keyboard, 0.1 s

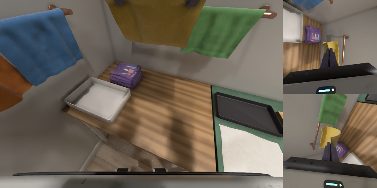R 117 23 303, 5 59 81, -3 81 -59, 3. L -55 24 339, 4 59 81, 3 -81 59, 3. Base. Head 0 50. Camera 1281, 0 77 64, 100 0 0

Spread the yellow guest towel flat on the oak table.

R> a1 r2 s6 k1 x1 L> a1 r2 s7 k1 x1
